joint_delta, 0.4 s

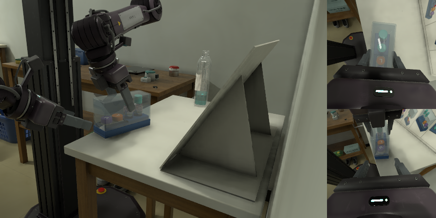R joints 22 66 -104 89 15 36 -154, 225 -198 60, 20 86 -47, 97 -23 0, 74. L joints 16 -3 -86 75 23 -106 -46, 259 -63 76, 11 44 -89, 97 -25 0, 57. Torso joints 881. Base. Camera 692 -598 289, -47 83 -31, 86 51 5

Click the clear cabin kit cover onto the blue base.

R499499500499501499499500 L502503499510499493501490 T501 B500500500
